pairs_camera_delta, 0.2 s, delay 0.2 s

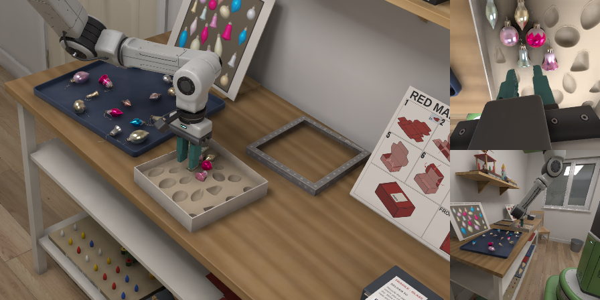R -90 22 1718, -8 81 58, 79 41 -46, 26. Base. Camera 1087, 9 -81 -59

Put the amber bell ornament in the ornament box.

position x=-36 y=-65 z=+15 rotation rx=+0.0 ry=+3.1 rz=+2.0 grip=+3 | base forward=+0 left=+0 turn_left=+0.0
